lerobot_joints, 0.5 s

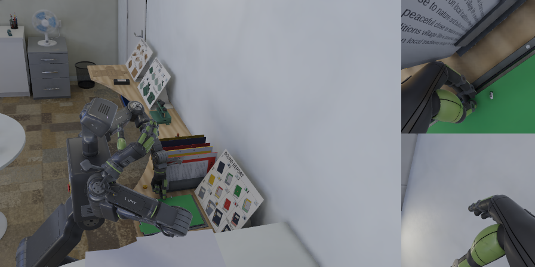R joints 101 44 28 136 70 -104 130, 140 -297 1512, 32 76 56, 75 -56 34, 96, tips 15 -12 123, 21 106 124, 4 106 125, -13 107 122, -28 104 102. L joints 100 42 -125 118 -93 54 -19, 384 112 829, -3 -71 -70, -2 -70 71, 0, tips 16 -41 123, 23 -55 126, 7 -54 126, -10 -43 56, -22 -42 51. Torso joints 392. Base. Camera -91 -1352 2117, 35 80 -50, 93 -34 10
{"right_j1.pos": 101.4, "right_j2.pos": 44.2, "right_j3.pos": 28.1, "right_j4.pos": 136.4, "right_j5.pos": 70.0, "right_j6.pos": -103.6, "right_j7.pos": 130.2, "right_grip.pos": 100, "right_thumb_x.pos": 14.9, "right_thumb_y.pos": -12.0, "right_thumb_z.pos": 123.1, "right_index_x.pos": 21.1, "right_index_y.pos": 105.6, "right_index_z.pos": 124.2, "right_middle_x.pos": 3.9, "right_middle_y.pos": 106.3, "right_middle_z.pos": 125.3, "right_ring_x.pos": -12.5, "right_ring_y.pos": 106.7, "right_ring_z.pos": 121.6, "right_little_x.pos": -28.1, "right_little_y.pos": 104.4, "right_little_z.pos": 102.2, "left_j1.pos": 100.4, "left_j2.pos": 42.1, "left_j3.pos": -125.4, "left_j4.pos": 117.6, "left_j5.pos": -93.4, "left_j6.pos": 53.5, "left_j7.pos": -18.9, "left_grip.pos": 0, "left_thumb_x.pos": 15.6, "left_thumb_y.pos": -41.1, "left_thumb_z.pos": 123.4, "left_index_x.pos": 23.5, "left_index_y.pos": -54.5, "left_index_z.pos": 125.6, "left_middle_x.pos": 7.3, "left_middle_y.pos": -54.0, "left_middle_z.pos": 125.7, "left_ring_x.pos": -9.8, "left_ring_y.pos": -42.8, "left_ring_z.pos": 55.6, "left_little_x.pos": -21.6, "left_little_y.pos": -41.6, "left_little_z.pos": 51.0, "t1.pos": 392.4, "forward.pos": 0.0, "left.pos": 0.0, "turn_left.pos": 0.0}

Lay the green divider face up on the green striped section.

{"right_j1.pos": 101.4, "right_j2.pos": 44.2, "right_j3.pos": 28.1, "right_j4.pos": 136.3, "right_j5.pos": 70.0, "right_j6.pos": -103.6, "right_j7.pos": 130.1, "right_grip.pos": 100, "right_thumb_x.pos": 14.9, "right_thumb_y.pos": -12.0, "right_thumb_z.pos": 123.1, "right_index_x.pos": 21.1, "right_index_y.pos": 105.6, "right_index_z.pos": 124.2, "right_middle_x.pos": 3.9, "right_middle_y.pos": 106.3, "right_middle_z.pos": 125.3, "right_ring_x.pos": -12.6, "right_ring_y.pos": 106.7, "right_ring_z.pos": 121.6, "right_little_x.pos": -28.1, "right_little_y.pos": 104.3, "right_little_z.pos": 102.2, "left_j1.pos": 100.5, "left_j2.pos": 41.8, "left_j3.pos": -125.4, "left_j4.pos": 117.6, "left_j5.pos": -93.4, "left_j6.pos": 53.7, "left_j7.pos": -18.6, "left_grip.pos": 10, "left_thumb_x.pos": 15.6, "left_thumb_y.pos": -35.1, "left_thumb_z.pos": 123.4, "left_index_x.pos": 23.2, "left_index_y.pos": -60.0, "left_index_z.pos": 125.0, "left_middle_x.pos": 8.4, "left_middle_y.pos": -59.4, "left_middle_z.pos": 125.1, "left_ring_x.pos": -9.9, "left_ring_y.pos": -43.1, "left_ring_z.pos": 55.2, "left_little_x.pos": -21.0, "left_little_y.pos": -40.7, "left_little_z.pos": 51.7, "t1.pos": 392.3, "forward.pos": -0.2, "left.pos": 0.0, "turn_left.pos": 0.0}
